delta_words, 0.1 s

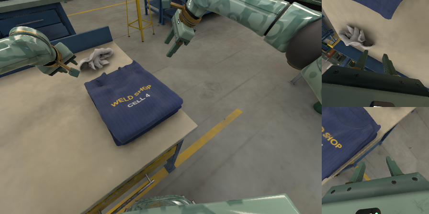R 32 286 505, -45 87 18, -11 -26 96, 60. L -383 339 452, -22 75 62, -73 30 -62, 42. Base. Head -6 54. Camera 1261, 0 81 58, 100 0 0

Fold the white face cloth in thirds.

R right 0 L left 5 down 12 away 9 tipaway 1 cw 5 tipleft 6 B500500500 E500500
